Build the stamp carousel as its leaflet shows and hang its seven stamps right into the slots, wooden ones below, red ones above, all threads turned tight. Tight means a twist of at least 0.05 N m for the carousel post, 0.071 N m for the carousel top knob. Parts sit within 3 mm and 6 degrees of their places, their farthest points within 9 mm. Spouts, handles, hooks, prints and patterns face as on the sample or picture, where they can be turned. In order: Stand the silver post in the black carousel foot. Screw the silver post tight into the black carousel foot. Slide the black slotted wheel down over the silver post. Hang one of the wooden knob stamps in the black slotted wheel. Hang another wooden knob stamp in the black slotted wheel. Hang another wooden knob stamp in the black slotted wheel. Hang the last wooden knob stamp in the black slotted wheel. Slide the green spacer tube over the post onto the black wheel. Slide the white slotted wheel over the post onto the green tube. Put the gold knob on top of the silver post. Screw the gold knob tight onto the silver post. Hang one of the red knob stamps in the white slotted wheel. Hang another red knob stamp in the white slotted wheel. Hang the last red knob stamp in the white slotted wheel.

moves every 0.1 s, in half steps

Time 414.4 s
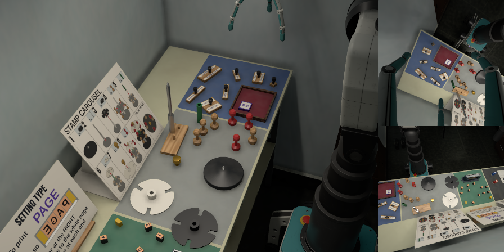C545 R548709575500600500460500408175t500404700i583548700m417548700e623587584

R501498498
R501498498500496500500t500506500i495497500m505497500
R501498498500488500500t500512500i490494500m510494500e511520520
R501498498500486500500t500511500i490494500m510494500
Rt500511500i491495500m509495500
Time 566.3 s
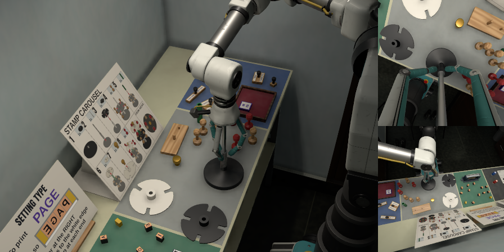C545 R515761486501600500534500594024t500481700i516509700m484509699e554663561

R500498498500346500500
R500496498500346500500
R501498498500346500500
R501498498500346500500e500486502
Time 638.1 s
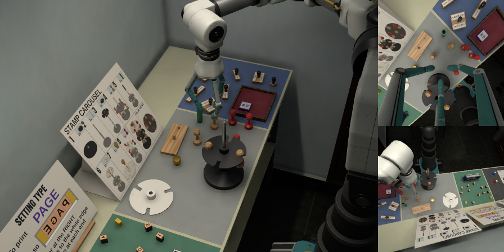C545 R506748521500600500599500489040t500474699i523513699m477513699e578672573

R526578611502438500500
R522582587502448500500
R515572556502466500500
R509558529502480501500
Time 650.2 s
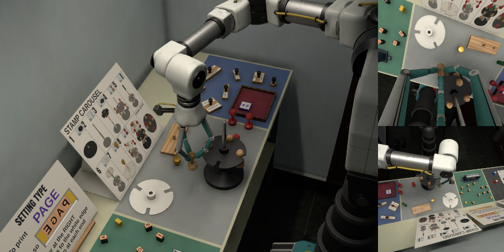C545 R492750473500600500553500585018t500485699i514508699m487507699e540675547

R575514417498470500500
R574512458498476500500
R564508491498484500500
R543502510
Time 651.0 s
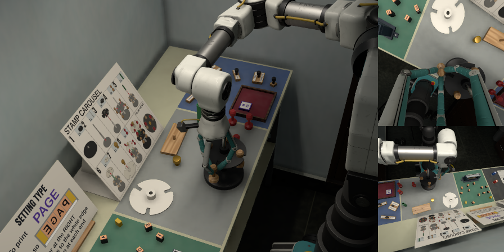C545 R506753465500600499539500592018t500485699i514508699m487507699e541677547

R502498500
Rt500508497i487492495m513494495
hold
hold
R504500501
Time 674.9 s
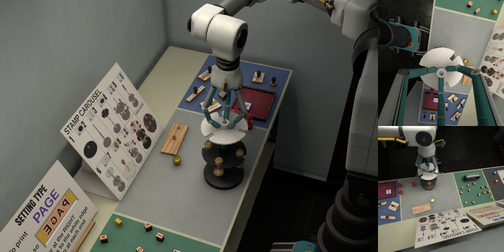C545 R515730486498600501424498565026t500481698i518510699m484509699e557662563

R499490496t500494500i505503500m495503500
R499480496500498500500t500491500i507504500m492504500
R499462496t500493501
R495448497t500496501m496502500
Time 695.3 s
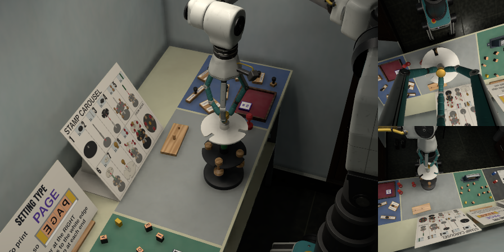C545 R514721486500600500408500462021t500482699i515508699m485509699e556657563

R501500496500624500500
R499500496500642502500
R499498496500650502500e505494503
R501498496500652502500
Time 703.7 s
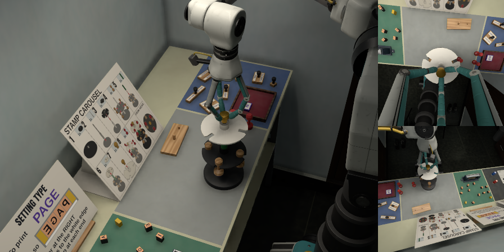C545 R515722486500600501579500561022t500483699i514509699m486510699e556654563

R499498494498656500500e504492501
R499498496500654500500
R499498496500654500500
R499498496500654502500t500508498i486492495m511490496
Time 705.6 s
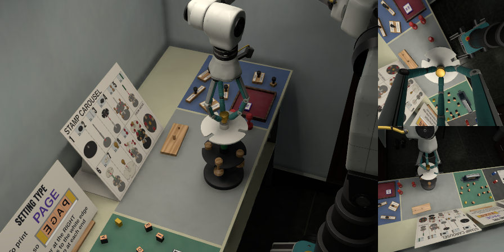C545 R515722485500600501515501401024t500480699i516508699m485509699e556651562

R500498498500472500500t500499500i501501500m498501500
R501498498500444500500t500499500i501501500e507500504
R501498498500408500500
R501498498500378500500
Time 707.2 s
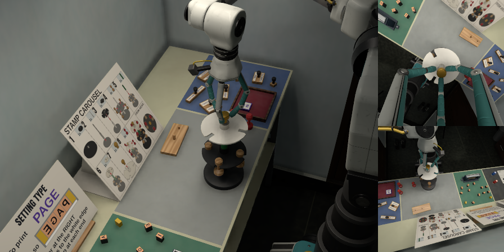C545 R515722485500600501531500595028t500479699i518510699m483510699e556655563

R500498498500344500500
R500498498502346500500
R500498498502346500500
R501498496502346500500e502504501
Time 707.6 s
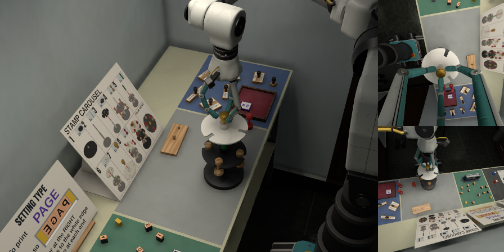C545 R514722485499600500442499581028t500479699i518510699m482510699e556656563

R501498496501346498500
R501498498502346500500
R501498498502346500500m502500500
R501500498502348500500m502500499e508504506
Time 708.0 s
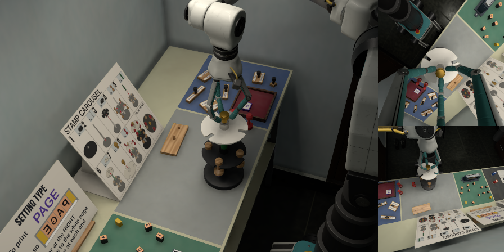C545 R514722485499600501401499512028t500479699i518510699m483510699e556656563

R501498498501364498500
R501498498501388498500
R501498496500424500500m499500500
R501498496500458500500
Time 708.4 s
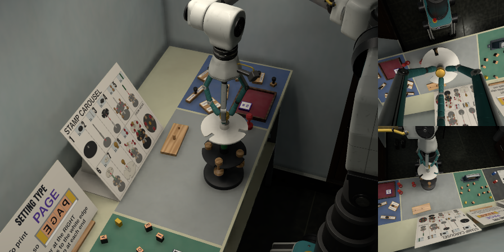C545 R514722485500600500410500456028t500479699i518510699m483510698e556657563

hold
Rm499501501
Ri501501500m498501501
Rt500499500
Rt500502500i498499500m501499500
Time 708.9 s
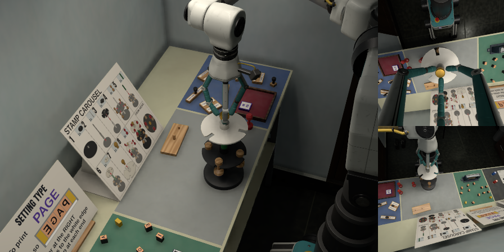C545 R514722485500600500412500452030t500478699i519511699m482511699e556657563

Rt500504500i497498500m504498500
R501498498500506500500t500504500i497498500
R500498498500528500500t500502499m502499499
R500498498500556500500t500506498i494497498m507495497
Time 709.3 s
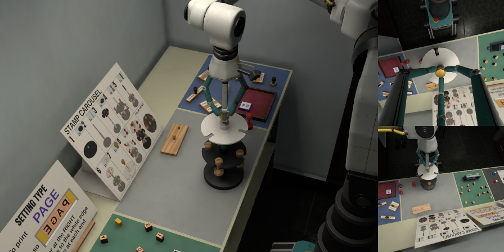C545 R514722485500600500409500458024t500481699i516509699m484510699e556657563

R500498498500594500500t500509497i490494496m510493496
R501498498500622500500e508498506
R501498498500640502500t500506498i494497498m506495498
R501498496500648502500t500506498m507494498
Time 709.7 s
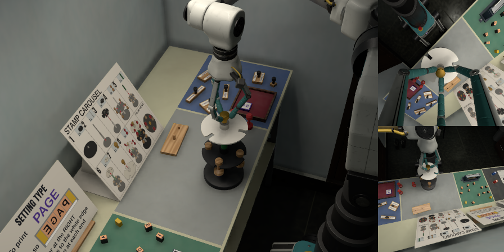C545 R514722486500600501402500520022t500482699i514508698m485509699e556656563

R501498496500652502500t500507498i492495497m508493497e505494503
R501498496498654500500t500508498i491494497m510492496
R501498496498654500500t500509498m511492496
R501498496498654500500
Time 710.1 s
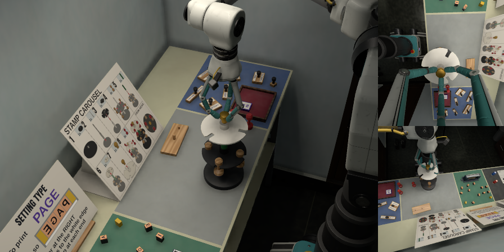C545 R514722486500600500440500580022t500482699i514509698m485510699e556656563

R501498496500654502500i491493496e508490506
R501498496500654502500
R501498496500654502500
R501498496498654500500
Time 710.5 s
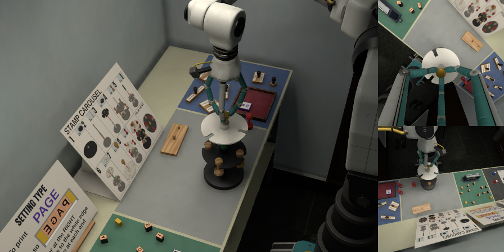C545 R514722486500600501528499596022t500483699i514509698m485510699e556654563

R501498496498654500500
R501498496498656500500t500507497i490492496m510490495
R501498496500656500500e505492503
R501498494500654502500
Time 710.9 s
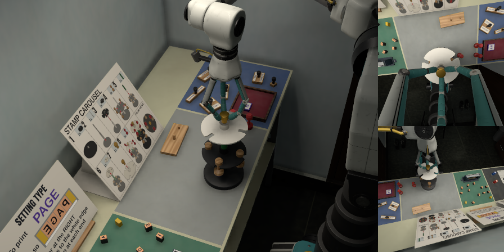C545 R515722486500600500590500543022t500482698i515508698m486510698e556654563

R499498494500654502500
R499498494500654502500i489494496m508490496
R499498496498654500500
R499498496498654500500e507494503
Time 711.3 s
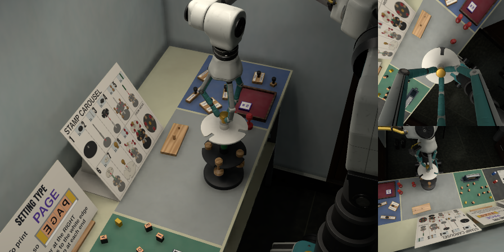C545 R515722486500600501596500473022t500482698i515508698m486510698e556653563

R499498496498654500500
R499498496500652502500
R499498496500636502500
R499498496500614502500
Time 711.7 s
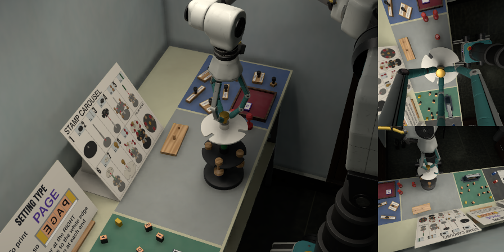C545 R515722485500600501540501408022t500482698i515508698m486509698e556652563

R499496496500576500500
R499496496500542500500
hold
hold
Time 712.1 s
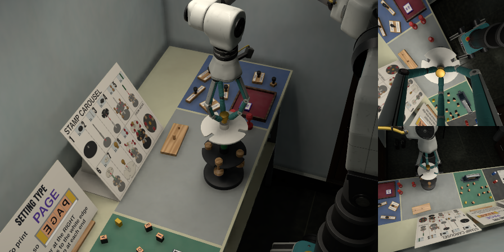C545 R515722485500600501516501401022t500481698i515508698m486508698e556652563

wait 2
Rt500507499i492496498m506494498
Rt500502499i497499499m502498499
R500498498500498500500t500499500i501500500m499500500
R500498498500494500500i501501500m499501500
R500498498500472500500t500499500m499501500e507498504
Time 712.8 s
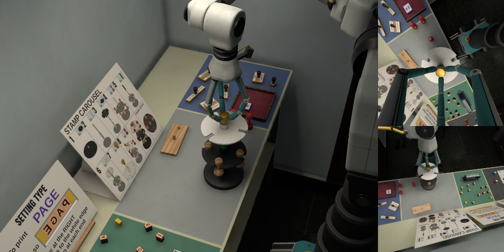C545 R514722485500600500516500401025t500480699i517508699m485509698e556652563

R500498498500444500500
R501498498500408500500
R501498498500378500500
R501498498502360500500t500501500
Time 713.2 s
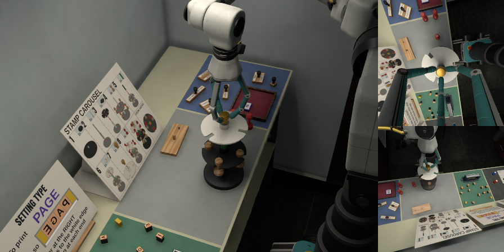C545 R514722485500600500554500416026t500479699i517510699m484510698e557652563

R501498498502352500500e505506505
R501498496502348500500i499498499
R501498496500346500500
R501500498500346500500
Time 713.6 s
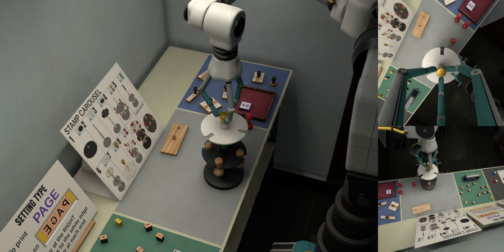C545 R515722485500600501598500480026t500480699i517510698m484510698e556653563

R500500498500346500500e507506504
R500498498502346500500i499497499
R499498496502346500500i498497499
R501498496502346500500
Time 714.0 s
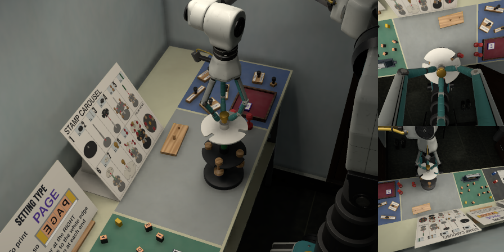C545 R514722485500600501581500559026t500480699i517508698m483510698e556654563

R501498498500346500500
R501498498500346500500
R501498498500344500500e507506504
R501498498502344500500m502499500
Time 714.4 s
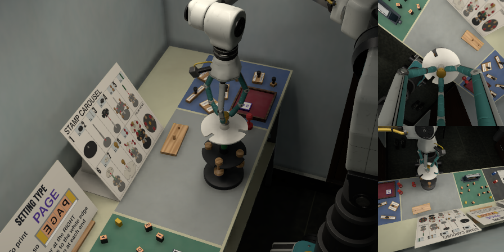C545 R514722485499600500511500599026t500480699i517508698m483510698e556655563

R501498496502346500500i498499500m502499499
R501498496502346500500
R501498496501346498500e503506503
R500498498501346498500
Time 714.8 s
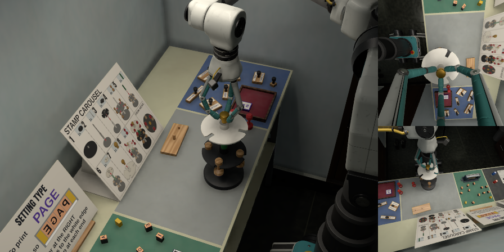C545 R514722485499600501434499575026t500480699i516508698m483510698e556656563

R500498498501346498500i499500500m503499499
R501498498500346500500
R501498498500348500500e507502503
R501498498500364500500i501500500
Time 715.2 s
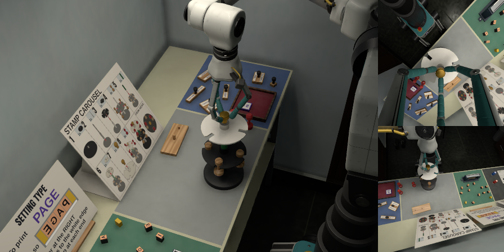C545 R514722485500600500400500502025t500480699i516508698m483509698e556657563

R501498498502386500500m503499500
R501498496502424500500i501501500
hold
hold
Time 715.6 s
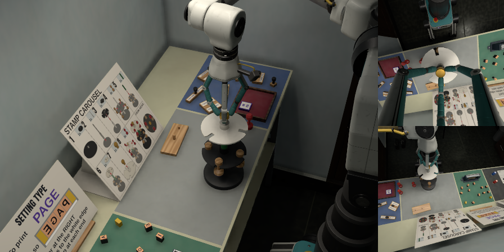C545 R514722485499600501411500454025t500480699i517509698m484509698e556657563

Rt500501499m502500499
R501498498
hold
Rt500497501i500501501m498502501
Ri498500502m497502502
R501498498500506500500t500497501i498499501
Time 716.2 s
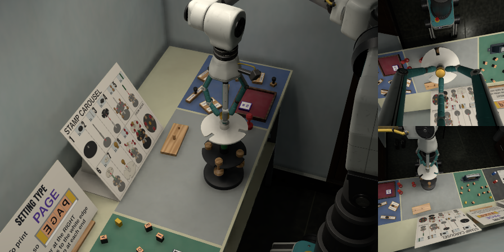C545 R514722485500600501412500452028t500477699i516510699m483511699e556657563

R501498498500528500500t500503500i497498499m503497499
R501498498500556500500t500501501i499499500m502498500
R500498498500592500500t500504500m503498500
R500498498500622500500t500504500i500501500m499501500
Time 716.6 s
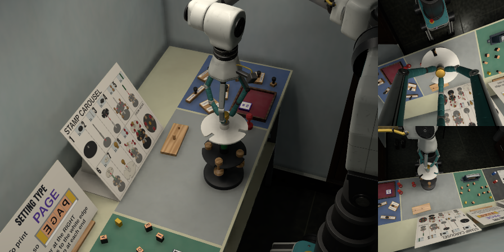C545 R514722485500600501405500468026t500479700i515508700m483510699e556657563

R501498498498640500500t500504499i495497498m504497498e507494503
R501498496499648502500t500506498i489494496m510494497
R501498496500652502500t500509496i485491494m514492495
R501498498500654502500t500509497i487492495
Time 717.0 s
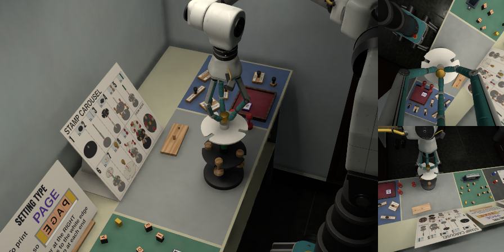C545 R514722485500600500413500549022t500482699i514508699m484509699e556656563

R501498496500654500500
R501498496498654500500t500507498e507494504
R501498496498654500500i487493495
R501498496499654502500
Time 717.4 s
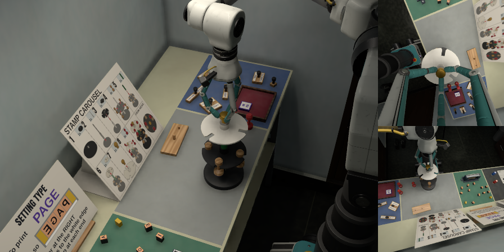C545 R514722486500600500477500597022t500482698i514508699m485510699e556655563

R501498496500654502500
R501498496500654502500
R501498496500654500500
R501498494498656500500e507492504
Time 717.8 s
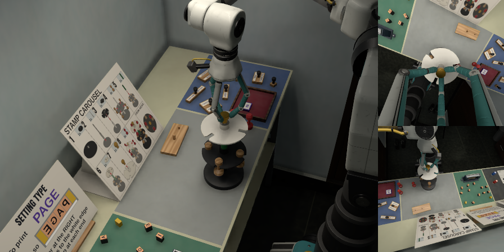C545 R514722486500600501548499588022t500483698i514508699m485510699e556655563

R501498494498656500500
R501498494499654502500
R501498494500654502500
R501498494500654502500
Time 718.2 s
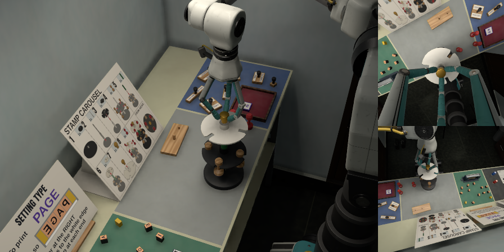C545 R515722486500600501599500514022t500483698i515508699m486510698e556653563

R499498494500654500500
R499498494498654500500e507490503
R499498496498654500500i485494495m510491496
R499498496499652502500
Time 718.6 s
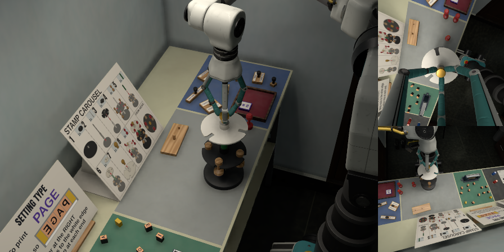C545 R515722486500600500577500436022t500482698i515508699m486510698e556652563

R499498496500636502500
R499498496500614502500
R499498496500576500500
hold
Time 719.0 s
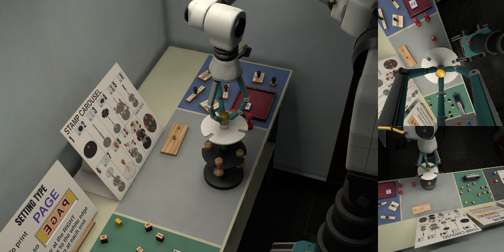C545 R515722485500600501523501403022t500482698i515507699m486509698e556651563

hold
hold
hold
hold
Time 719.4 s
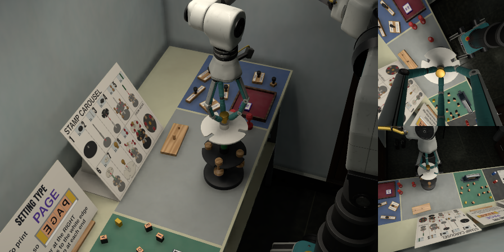C545 R515722485500600500515500401023t500481698i515508699m485509698e556651563

Rt500506498i489496496m508495497
Rt500502499i496499499m503498499
Rt500499500i501500500m499500500
R499498496500494502500t500499500i501501500m499501500
R500498498500472500500t500499500i501501500m499501500
R500498498500444500500
R501498498502408500500
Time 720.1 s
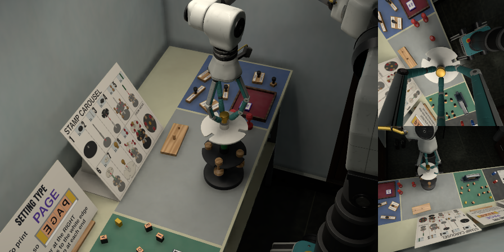C545 R514722485500600500522500403026t500479699i517509699m484510698e557652563

R501498498502378500500e505504505
R501498498502360500500t500501500
R501498498500350500500i499499499
R501498496500348500500
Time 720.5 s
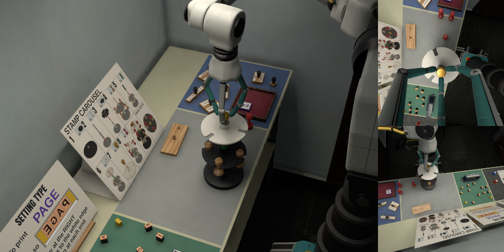C545 R514722485500600501576501435026t500480698i517510699m484510699e556652563

R501498496500346500500i498498499
R501498496502346500500i498498500e502504501
R500498498502346500500
R500498498502346500500
